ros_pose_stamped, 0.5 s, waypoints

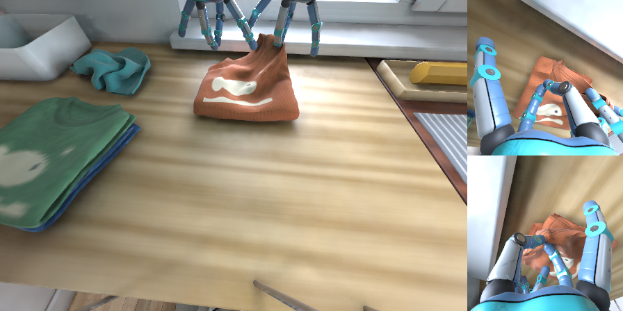R 553 -98 76, 6 4 -100, -91 41 -4, 0, tips 0 -8 120, 76 0 122, 0 5 119, -75 0 122. L 565 40 71, 5 -5 -100, 91 -41 6, 0, tips 0 5 123, 88 0 115, 0 -6 125, -88 0 115. Base. Head 0 56. Camera 148 0 239, 56 0 -83, 0 -100 0
right_pose: {position: {x: 0.5528, y: -0.0977, z: 0.0764}, orientation: {x: -0.545, y: 0.838, z: 0.001, w: 0.038}}
right_gripper: {position: 0.0000}
right_thumb: {thumb_x: 0.0000, thumb_y: -0.0083, thumb_z: 0.1201}
right_index: {index_x: 0.0756, index_y: 0.0000, index_z: 0.1216}
right_middle: {middle_x: 0.0000, middle_y: 0.0050, middle_z: 0.1186}
right_ring: {ring_x: -0.0755, ring_y: 0.0000, ring_z: 0.1221}
left_pose: {position: {x: 0.5654, y: 0.0403, z: 0.0715}, orientation: {x: 0.839, y: 0.543, z: 0.007, w: 0.034}}
left_gripper: {position: 0.0000}
left_thumb: {thumb_x: 0.0000, thumb_y: 0.0051, thumb_z: 0.1235}
left_index: {index_x: 0.0882, index_y: 0.0000, index_z: 0.1148}
left_middle: {middle_x: 0.0000, middle_y: -0.0057, middle_z: 0.1247}
left_ring: {ring_x: -0.0881, ring_y: 0.0000, ring_z: 0.1150}
base: {forward: 0.0000, left: 0.0000, turn_left: 0.000}
head: {pan: 0.002, tilt: 0.979}

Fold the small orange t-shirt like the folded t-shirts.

right_pose: {position: {x: 0.5510, y: -0.0980, z: 0.0790}, orientation: {x: -0.546, y: 0.837, z: 0.005, w: 0.038}}
right_thumb: {thumb_x: 0.0000, thumb_y: 0.0154, thumb_z: 0.1011}
right_index: {index_x: 0.0757, index_y: 0.0000, index_z: 0.1215}
right_middle: {middle_x: 0.0000, middle_y: -0.0248, middle_z: 0.0896}
right_ring: {ring_x: -0.0754, ring_y: 0.0000, ring_z: 0.1221}
left_pose: {position: {x: 0.5644, y: 0.0401, z: 0.0726}, orientation: {x: 0.838, y: 0.545, z: 0.003, w: 0.035}}
left_thumb: {thumb_x: 0.0000, thumb_y: 0.0010, thumb_z: 0.1209}
left_index: {index_x: 0.0852, index_y: 0.0000, index_z: 0.1169}
left_middle: {middle_x: 0.0000, middle_y: 0.0011, middle_z: 0.1201}
left_ring: {ring_x: -0.0860, ring_y: 0.0000, ring_z: 0.1162}
base: {forward: 0.0003, left: 0.0000, turn_left: 0.000}
